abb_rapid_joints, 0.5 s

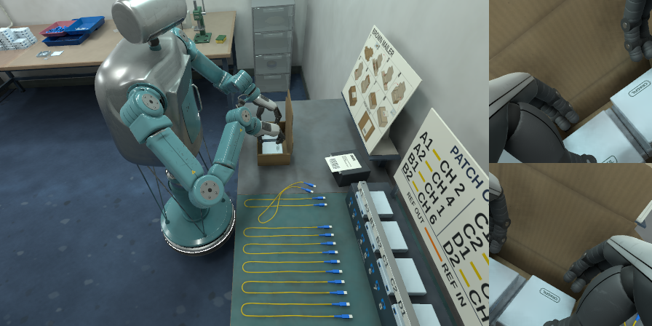R joints 48 36 -58 128 24 -82 75, 453 -74 907, 3 31 -95, 100 2 4, 51, tips 15 13 125, 21 80 126, 4 76 125. L joints 40 19 -51 123 11 -99 61, 451 50 894, 1 -14 -99, -100 -1 -1, 44, tips 15 -16 125, 21 -74 126, 4 -75 125. Torso joints 292. Base. Camera 416 -858 1621, -7 68 -73, 100 2 -7
T_ROB_R: MoveAbsJ [47.9,36.4,-58.0,127.9,24.4,-82.0,75.3], vmax, fine, tool0;
T_ROB_R: g_MoveTo 50.7;
T_ROB_R: Set_thumb [15.2,12.6,124.8];
T_ROB_R: Set_index [20.8,80.3,125.7];
T_ROB_R: Set_middle [4.4,76.3,125.5];
T_ROB_L: MoveAbsJ [40.3,19.1,-51.3,122.5,11.3,-98.6,61.3], vmax, fine, tool0;
T_ROB_L: g_MoveTo 43.5;
T_ROB_L: Set_thumb [15.1,-16.1,124.6];
T_ROB_L: Set_index [20.7,-74.0,125.5];
T_ROB_L: Set_middle [4.4,-75.2,125.5];
Set_torso [292.2];
Set_base [0.0,0.0,0.0];

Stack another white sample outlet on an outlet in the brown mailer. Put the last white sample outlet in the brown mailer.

T_ROB_R: g_MoveTo 34.8;
T_ROB_R: Set_thumb [15.2,17.6,124.7];
T_ROB_R: Set_index [21.8,75.8,125.4];
T_ROB_R: Set_middle [4.5,76.2,125.5];
T_ROB_L: MoveAbsJ [40.6,18.0,-53.6,120.0,9.4,-99.4,60.8], vmax, fine, tool0;
T_ROB_L: g_MoveTo 34.0;
T_ROB_L: Set_thumb [14.6,-20.8,124.0];
T_ROB_L: Set_index [20.7,-72.8,125.0];
T_ROB_L: Set_middle [4.4,-72.2,125.0];
Set_base [0.1,-0.1,0.0];
